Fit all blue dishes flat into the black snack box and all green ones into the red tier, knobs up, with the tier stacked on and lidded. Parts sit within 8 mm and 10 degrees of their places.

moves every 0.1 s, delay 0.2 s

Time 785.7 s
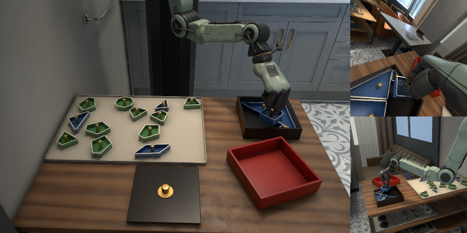C539 R584655450503600493535493407000t520542649i521569650m508554575r487551567e512616544

R499501500500501501500
R498503500499502501500
R499506500
R499509500
R500512500
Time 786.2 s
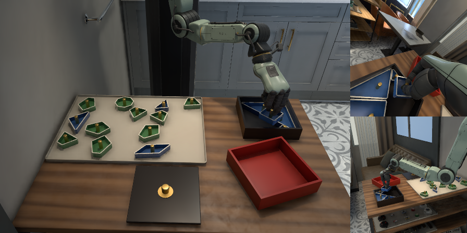C539 R584656450502600493534493406000t520542649i521569650m508554575r487551567e512616544

R500513500
R499513500
R500511500
R502510500
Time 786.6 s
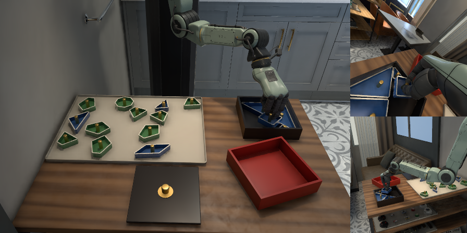C539 R584662450502600493534493406000t520542649i521569650m508554575r487551567e511616545

R504510500
R503508500
R502506500t501506498i501494498
R501504500t500502499i500498499
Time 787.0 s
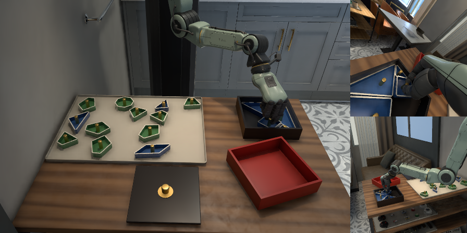C539 R585666450502600493534493406000t520542649i521569650m508554575r487551567e512616545

R500503500t500499500i500501500
hold
Ri500501500
Rt500499500i500501500
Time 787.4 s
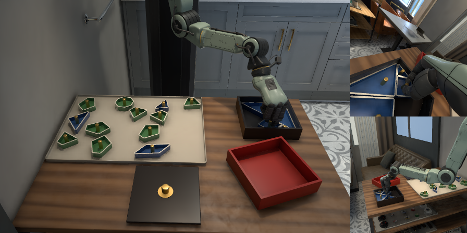C539 R585668450502600493534492406003t520540649i521571651m508554575r487551567e512616545

Rt500497500i499503500
Rt500495500i499505500m500499503r500499504
Rt500497500m500499505r500498506
R500499500t500499500i500502500m500497507r500499507
R500493500m500499508r500499507
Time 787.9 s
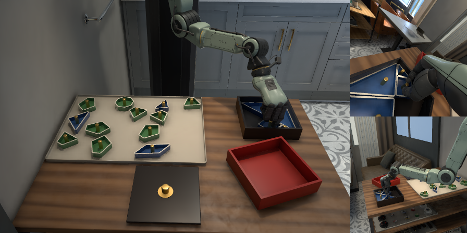C539 R585668450502600493534492406008t520537649i521575650m508553577r487551569e512616545

R499485501i500500499m500501505r500499506
R493477502t500498500i500501500m499502504r500499504
R485473505500498500500m499500503
R470478509501496500500t500499500m500500503r500500501
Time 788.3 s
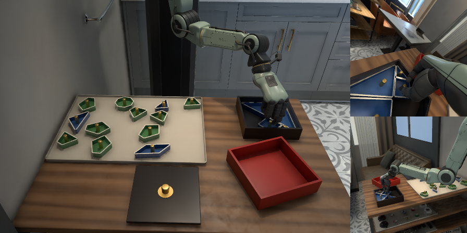C539 R584662450502600492534492406009t520536649i521576650m508553586r487549578e511616545

R457485513501494500500m500500502
R450492515501493500500m500500502
R449497516500493500500m500500501
R449499516500493501500
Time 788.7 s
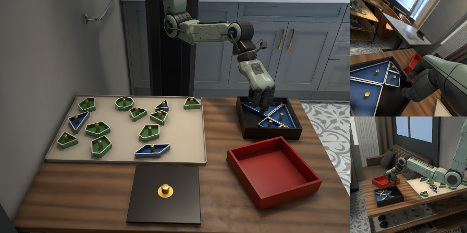C539 R570655455503600493540492409010t520535649i521577651m508552589r487549579e504618551

R449500516501493501500
R449500516501493500500
R449501516501493500500
R449501515501494501500
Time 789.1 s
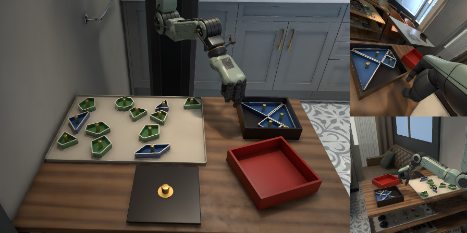C539 R545654463504600493551492414010t520535649i521577651m508552589r487549579e491621567

R450500515501494501500
R451500515501493501500
R451501515501493501500
R452501515501494501500
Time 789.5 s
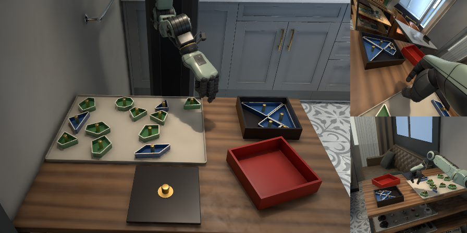C539 R523654470505600494560492420010t520535649i521577651m508552589r487549579e489621577

R453501515501494501500
R455503513501494501500
R456507513501494501500
R462511511501495501500
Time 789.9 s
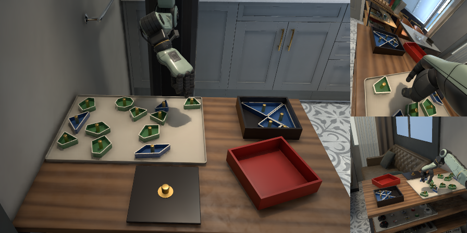C539 R502654476505600494567492426010t520535649i521577651m508552589r487549579e492620580

R471513508501496501500
R482513505501497501500
R492512502
R498508500
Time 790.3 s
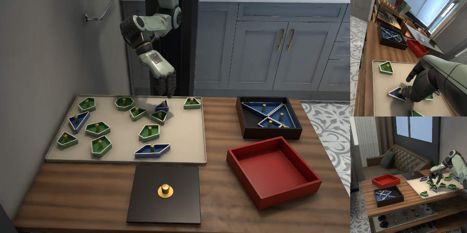C539 R489659481505600495572492431010t520535649i521577651m508552589r487549579e494621578

R500504500
hold
hold
R500506500
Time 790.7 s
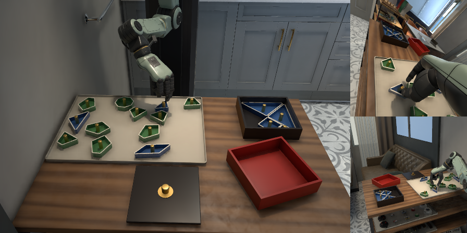C539 R489661481505600495572493431010t520535649i521577651m508552589r487549579e494621578

R500512500
R500514500
R500513500t500502500i500497500
R500509500t500505500i501493500
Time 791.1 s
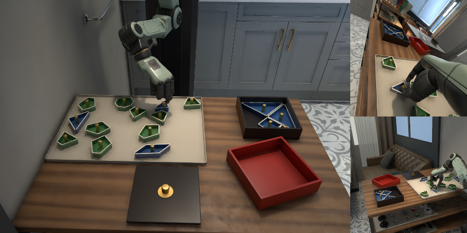C539 R489666481505600496572493431010t520535649i521577651m508552589r487549579e494620579

R500504500t500505500
R500501500t500505500i501493500
Rt500505500i501493500
Rt499500500i500497499
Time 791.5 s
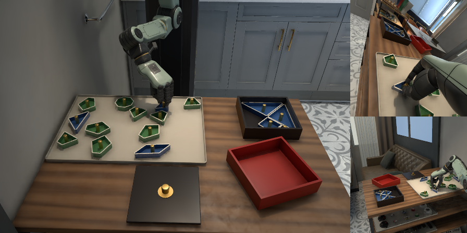C539 R489668481505600495572493431002t520540649i522570651m508552589r487549579e494620579

Rt500504499i500495498m500500499
Rt501509497i501492496m500500496r500500496
R500499500i501492497
R500493500t501510497i501491497m500500496
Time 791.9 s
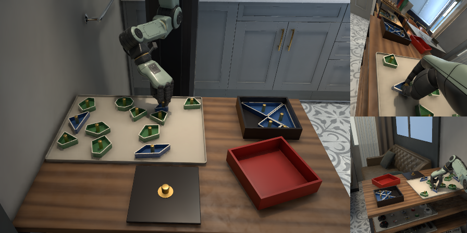C539 R489668481505600495572493431001t519540649i522568650m508552588r487549578e494620579

R502486500t501509498i501492498m500500496r500500497
R511481497500498500500m500500496r500500497
R522480495500496499500
R535483493500493499500m500500496r500501497
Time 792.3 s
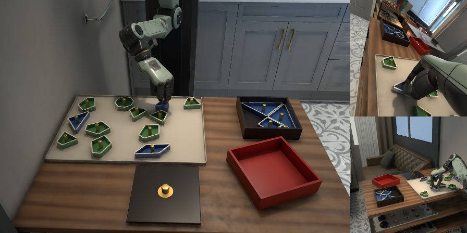C539 R490664480505600495572493431000t519541649i522568650m508552583r487549574e494620579

R544487490500491500500
R549492489500490500500m500500496r500501497
R551494489500490499500
R550495490500490499500m500501498r500501497
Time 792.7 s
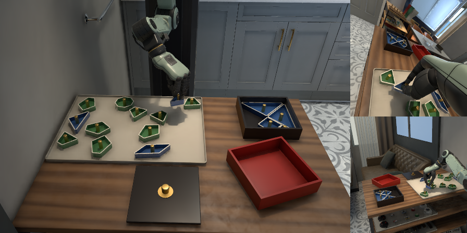C539 R509657476505600496581494441000t519541649i522568650m508553578r487550570e491621575

R550494489500490499500
R550495489500490498500
R550495489500490498500
R550495489499490499500
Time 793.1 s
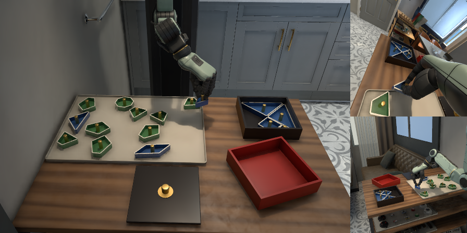C539 R531655471505600498589494454001t519541649i522568650m508553577r487551568e490621565

R551495489499490499500
R551495489500491498500
R550495489500491498500
R546498490500491499500
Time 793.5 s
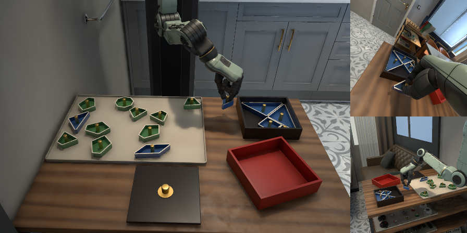C539 R554652467506600498595494468001t519541649i522568650m508554576r487551567e495619552

R543500491500491499500
R536502492499493499500
R528503493499495499500
R518505496500496499500
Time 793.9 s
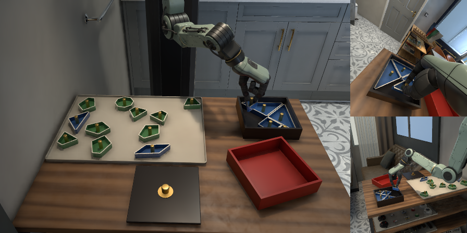C539 R573652463506600499598494480001t519541649i522568650m508554576r487551567e503616540

R510506497
R504504499
hold
hold
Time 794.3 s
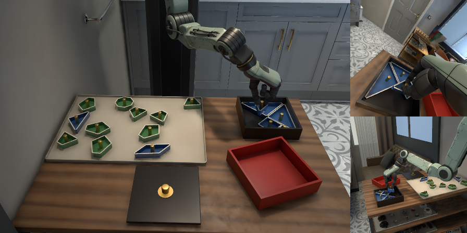C539 R579654461506600500598494484001t519541649i522568650m508554576r487551567e506615537

R499502500499502500500
R499504499499504501500
R500506499500503501500
R500509500
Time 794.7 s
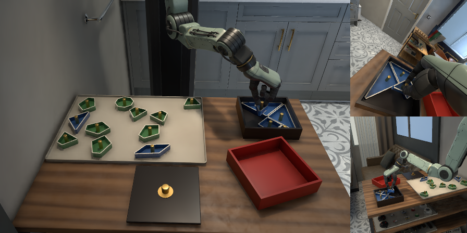C539 R578655461506600498598494481001t519541649i522568650m508554576r487551567e505615538

R500512500
R500514500
R500513500
R500511500
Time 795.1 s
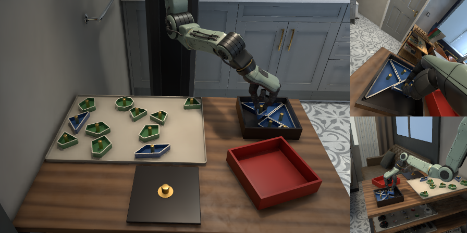C539 R578660461506600499598494480001t519541649i522568650m508554576r487551567e505615539

R501510500
R503510500
R503508500
R502506500t501507498i501494498r500501500
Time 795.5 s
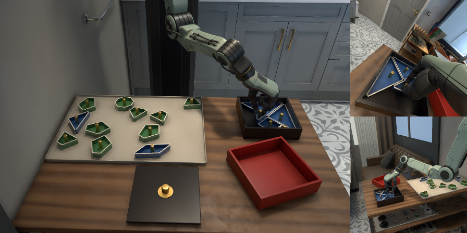C539 R579665461506600499598494480001t519541649i522568650m508554576r487551567e505615539

R501505500t500502499i500498499
R500503500t500499500i500501500r500499500
Rr500499500
Rt500499500i500501500
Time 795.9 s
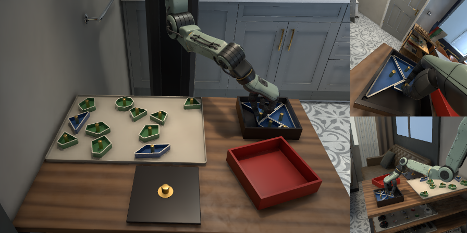C539 R580668461506600499598494480002t519540649i521569650m508554576r487551567e506615539

Rt500499500i500501500
Rt500497500i499503500
Rt500496500i499507500m500500502r500499503
Rt500498500i499505500m500497505r500499506
Rm500499508r500499506
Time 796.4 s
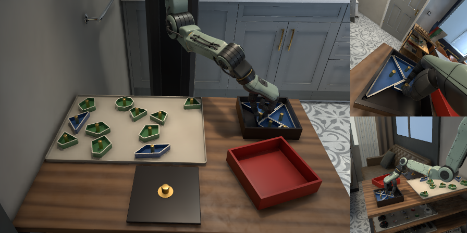C539 R580668461506600499598494480006t519538649i521572651m508554577r487550568e506615539

Rm500500505r500499507
R500494500i500499500m500500503r500499506
R499485500m500500503
R493478497t500499500i500501500r500500503
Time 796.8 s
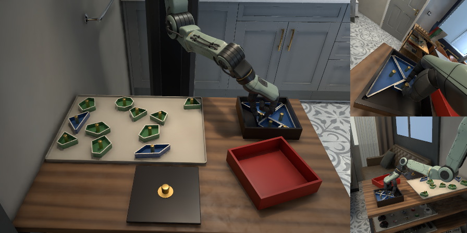C539 R580667461506600499598494480008t519536649i521576651m508552584r487549576e506615539

R484474493m500500503
R471477487m500500503
R458485482
R451493479501499500500m499501502
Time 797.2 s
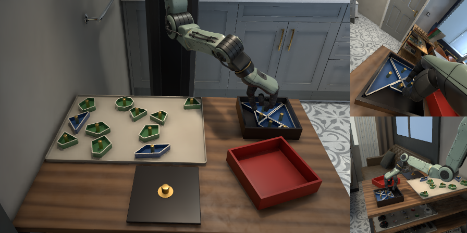C539 R575657459506600498598494480009t519536649i521577651m508552587r487548580e504615538

R449497478
R449499479
R450500478
R450500478500499500500
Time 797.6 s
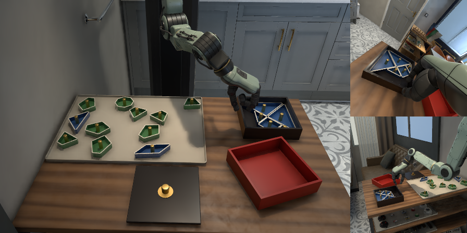C539 R553654450506600499598493481010t519536649i521577651m508552590r487548580e498614533

R449500478
R449500478
R450500479
R450499479
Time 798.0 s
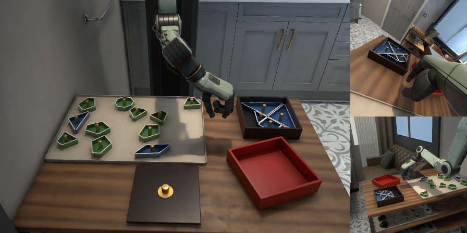C539 R531654440507600499598492482010t519536649i521577651m507552590r487548580e491611526

R450499478500499501500
R449500478
R450500479
R452502480
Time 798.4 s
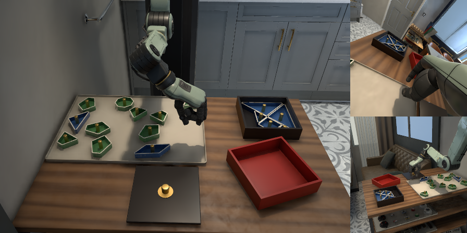C539 R508654431507600499598493483010t519536649i521577651m507553590r487548580e482606515

R455505481
R463509484
R472512487
R483513493499499500500
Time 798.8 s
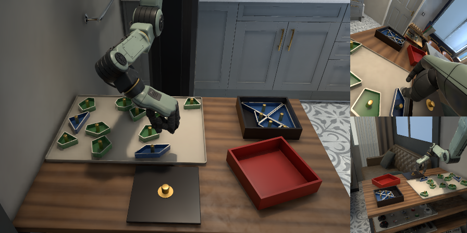C539 R488656422507600499598493483010t519536649i521577651m507553590r487548580e473597505

R493512497
R499507499
hold
hold
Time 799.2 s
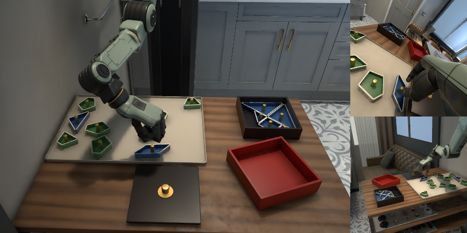C539 R481661419508600499598492484010t519536649i521577651m507553590r487548580e470593501

R500507501500501501500
R500513501
R501514501
R500512500t500503500i500496500
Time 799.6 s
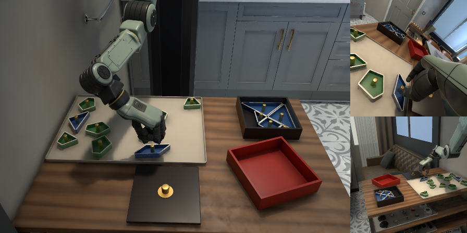C539 R481664420507600499598493483010t519536649i521577651m507553590r487548580e470593502

R500509500t501506500i501493500
R500504500t500506500i501493500
Rt500506500i501492500
Rt500505500i501493500
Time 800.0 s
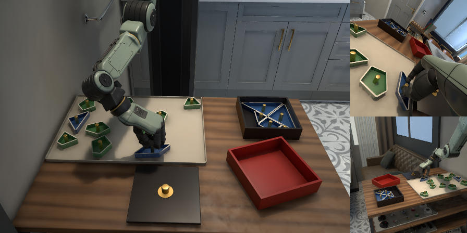C539 R481668420507600499598493483004t520540649i521572651m507553590r487548580e470592501

Rt500503499i500495498
R500501500t500507497i501492496m501500497r500500497
Rt501509496i502492496m501500496r500500496
R500499500t501509497i501492497
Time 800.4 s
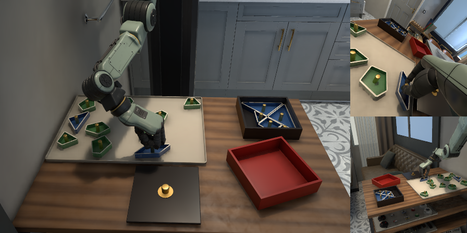C539 R481668420507600498598493483001t519541650i521569651m507553590r487548580e470593501

R500492500t501508498m500500496r500500496
R501485500m500500496
R507483504500504500500m500500496r500500497
R514484508500508500500m500500496r500501497
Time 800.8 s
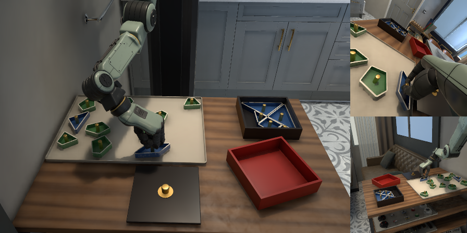C539 R481666420507600498598493483000t519542649i522569650m508553584r487549575e470593502

R520486511501510500500
R524489513501512500500m500500496r500501497
R528493515500514500500
R531495517500517500500m500501497r500501497
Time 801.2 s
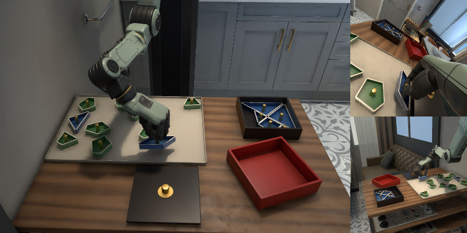C539 R488659423506600498595494471000t519542649i522569650m508553580r487549571e476604513

R534495519500518499500
R535496520500519499500
R536497520500519500500m500500499r500501499
R536497519500518500500
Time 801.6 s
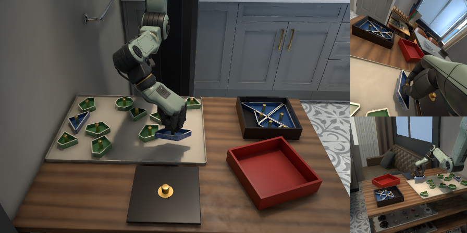C539 R502657431505600496584494447001t519542649i522569650m508554576r487551568e485614531

R535496519499518499500
R535497519499519499500
R535497520500519500500
R535496520500519500500
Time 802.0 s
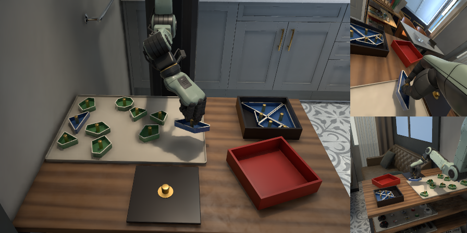C539 R518655439504600495566493425000t519542649i522569650m508554576r487551567e491619548

R535496519500519500500
R535497518500518500500
R535497518500518499500
R535497519500518499500
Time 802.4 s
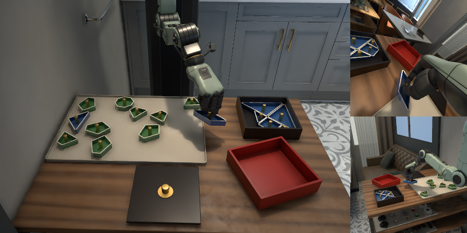C539 R533654448502600494541494409000t519542649i522569650m508554576r487551567e493620558

R535496519500518499500
R535496519500519500500
R535497518500519500500
R534499518500518500500
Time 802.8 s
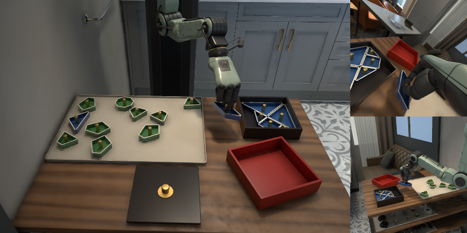C539 R549652456501600493514493401000t519542649i522569650m508554576r487551567e496620559

R532501517500516500500
R527503514501514500500
R522504511501512499500
R515505508501508500500
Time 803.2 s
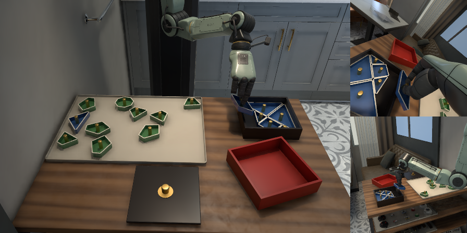C539 R564652464499600492487492401000t519542649i522569650m508554576r487551567e504619556

R509506505501504500500
R504504502
R500501501500501500500
hold
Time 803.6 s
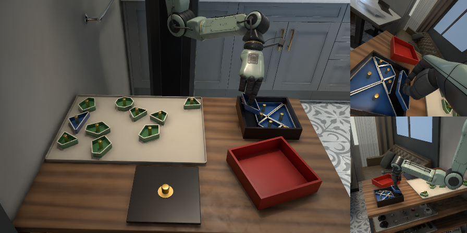C539 R569655467498600493476493403000t519542649i522569650m508554576r487551567e508618554

hold
R500502499502501500500
R500504498503502500500
R500506498502502500500
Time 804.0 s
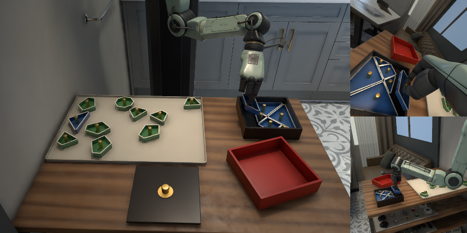C539 R569655467498600494475493403000t519542649i522569650m508554576r487551567e509618554

R499510500
R498512501
R496513501
R497513500
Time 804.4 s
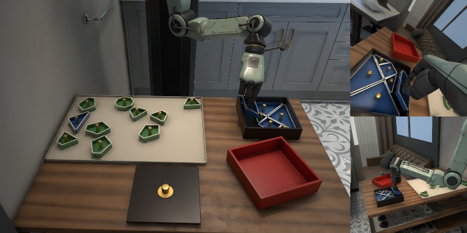C539 R569658467498600496473496404000t519542649i522569650m508554576r487551567e509618553

R499511500
R500510502
R501510504
R500508503
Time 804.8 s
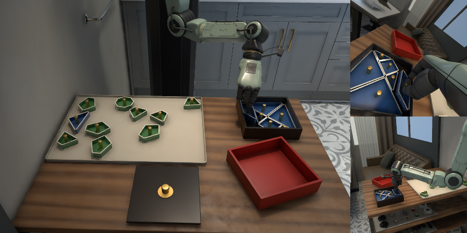C539 R568664467498600496473496404000t519542649i522569650m508554576r487551567e508618554

R500507502t501506498i501494498
R500505501t500502500i500498500
R500503500t500499500i500501500
hold
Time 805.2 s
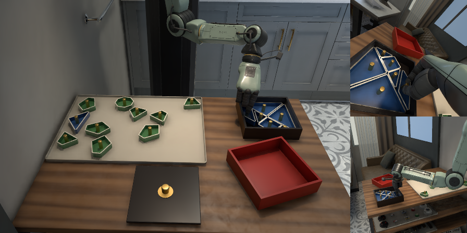C539 R568668468498600496473496404001t519541649i522569650m508554576r487551567e507619555

Rt500499500i500501500
Ri500501500
Rt500497500i499503500
Rt500495500i499504500
Rt500497500m500500501r500499501
